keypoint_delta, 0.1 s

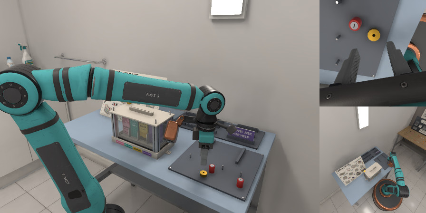R 156 468 668, -1 100 1, -16 0 -99, 46. Base. Camera 1377, 0 37 93, 100 1 0

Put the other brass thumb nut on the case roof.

R503522497500500499504499498 B500500500
